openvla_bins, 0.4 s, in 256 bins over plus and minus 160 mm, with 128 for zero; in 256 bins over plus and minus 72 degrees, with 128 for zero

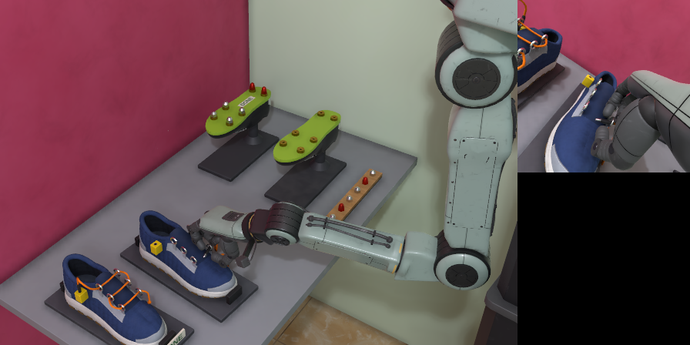R -114 183 1483, -28 65 71, -74 -62 28, 9, tips 22 36 129, 24 76 131, 8 52 89, -13 49 80. Base. Camera 1928, -1 -79 -61

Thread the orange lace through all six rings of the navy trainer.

126 127 129 128 128 128 19 128 128 128 128 128 128 128 128 128 128 128 128 128 128 128
